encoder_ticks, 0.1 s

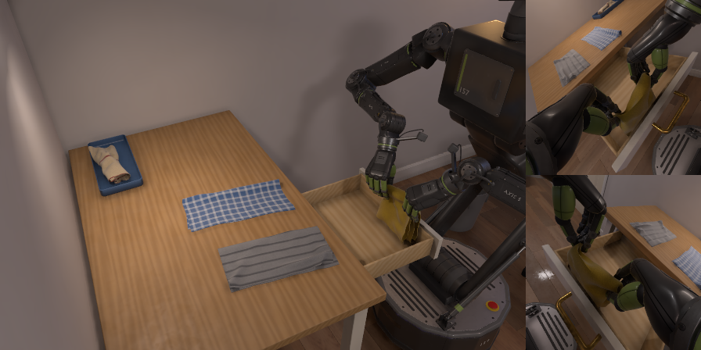R joints 33 45 -72 129 22 -62 59, 324 -48 787, -11 20 -97, 89 45 -1, 0, tips 18 41 122, 21 57 125, 3 47 126, -13 47 122, -27 49 109. L joints 32 49 -66 133 28 -62 55, 324 70 813, -11 -20 -97, -89 46 1, 0, tips 14 -40 123, 23 -54 127, 4 -46 123, -12 -47 121, -27 -49 109. Torso joints 409. Base. Camera 1094 753 1672, -32 -73 -60, -91 42 -4
2420,2555,1225,3515,2294,1344,2721,0,18,41,122,21,57,125,3,47,126,-13,47,122,-27,49,109,2407,2608,1293,3564,2366,1337,2673,0,14,-40,123,23,-54,127,4,-46,123,-12,-47,121,-27,-49,109,409,0,0,2048

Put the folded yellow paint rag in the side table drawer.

2410,2550,1220,3498,2293,1352,2718,0,17,53,118,20,50,122,4,42,123,-13,47,122,-27,49,109,2400,2603,1285,3547,2366,1346,2663,0,17,-56,117,20,-41,121,4,-45,122,-12,-48,122,-27,-49,109,409,0,0,2048
